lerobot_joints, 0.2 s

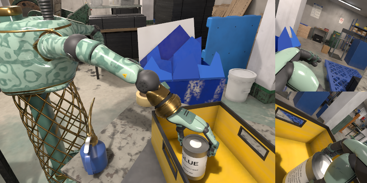R joints 118 56 8 40 -37 -23 11, 458 -588 913, 16 -8 -98, 70 -69 17, 52, tips 13 8 105, 19 71 106, 4 73 105. L joints 80 50 51 121 -45 56 17, 422 64 871, 38 -86 -34, -92 -37 -10, 81, tips 13 10 103, 18 -88 104, 3 -89 105. Torso joints 647. Camera 261 -860 1245, 17 85 -49, 98 -21 -2
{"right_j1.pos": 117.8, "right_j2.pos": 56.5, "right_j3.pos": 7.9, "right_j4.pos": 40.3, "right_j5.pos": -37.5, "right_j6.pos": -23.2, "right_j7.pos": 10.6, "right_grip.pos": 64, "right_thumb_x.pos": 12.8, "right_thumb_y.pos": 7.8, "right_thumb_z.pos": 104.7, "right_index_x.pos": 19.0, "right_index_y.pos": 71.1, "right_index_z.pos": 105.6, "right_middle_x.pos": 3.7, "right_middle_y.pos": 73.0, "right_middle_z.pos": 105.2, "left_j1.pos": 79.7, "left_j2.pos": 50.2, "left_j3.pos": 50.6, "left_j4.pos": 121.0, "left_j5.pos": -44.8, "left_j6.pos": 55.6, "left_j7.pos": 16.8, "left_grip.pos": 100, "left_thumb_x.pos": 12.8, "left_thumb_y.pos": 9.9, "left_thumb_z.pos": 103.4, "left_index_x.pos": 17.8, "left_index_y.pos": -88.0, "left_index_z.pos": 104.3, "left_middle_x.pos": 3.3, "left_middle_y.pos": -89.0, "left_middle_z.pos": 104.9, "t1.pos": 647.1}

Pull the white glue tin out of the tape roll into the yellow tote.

{"right_j1.pos": 110.8, "right_j2.pos": 55.1, "right_j3.pos": 8.0, "right_j4.pos": 39.4, "right_j5.pos": -35.4, "right_j6.pos": -19.2, "right_j7.pos": 14.5, "right_grip.pos": 45, "right_thumb_x.pos": 16.7, "right_thumb_y.pos": 50.9, "right_thumb_z.pos": 90.6, "right_index_x.pos": 17.1, "right_index_y.pos": 41.1, "right_index_z.pos": 98.6, "right_middle_x.pos": 4.4, "right_middle_y.pos": 56.0, "right_middle_z.pos": 101.3, "left_j1.pos": 79.7, "left_j2.pos": 50.2, "left_j3.pos": 50.6, "left_j4.pos": 121.0, "left_j5.pos": -44.9, "left_j6.pos": 55.7, "left_j7.pos": 16.9, "left_grip.pos": 100, "left_thumb_x.pos": 13.0, "left_thumb_y.pos": 10.0, "left_thumb_z.pos": 103.4, "left_index_x.pos": 17.8, "left_index_y.pos": -88.0, "left_index_z.pos": 104.3, "left_middle_x.pos": 3.4, "left_middle_y.pos": -89.1, "left_middle_z.pos": 104.9, "t1.pos": 647.3}
